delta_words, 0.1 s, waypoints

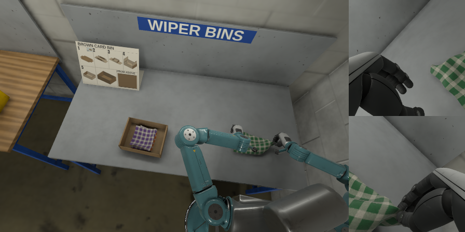R 668 1060 358, 1 100 6, 21 -6 98, 0, tips 15 42 122, 20 56 125, 5 57 124. L 402 1029 385, 1 100 5, -21 5 -98, 37, tips 15 -21 124, 21 -73 125, 4 -73 125. Base. Camera 1978, 4 90 44, 100 -5 0

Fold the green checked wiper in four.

R right 22 down 18 near 4 tipaway 3 open 1t502514494i500489496m499496498 L right 16 down 7 tipaway 2 tipright 1 close 1t500499500i500500500m500500500 B500500500
